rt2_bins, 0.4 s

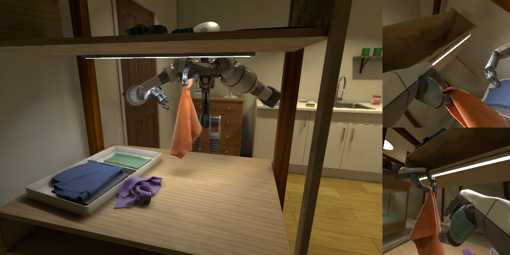R 718 -82 1182, 33 76 -56, 74 16 66, 45, tips 22 25 153, 30 91 154, 6 91 154. L 791 62 1303, 65 -25 -72, -50 57 -65, 0, tips 21 -48 154, 28 -66 155, 7 -62 155. Base. Camera 1846 365 1383, -93 -25 -27, -25 97 0

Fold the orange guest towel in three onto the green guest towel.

0 126 118 115 158 167 121 158 128 128 128 128 128 128 128 128 128 130 120 128 124 119 119 255 128 128 128 128 128 128 128 128 128 128 128 128
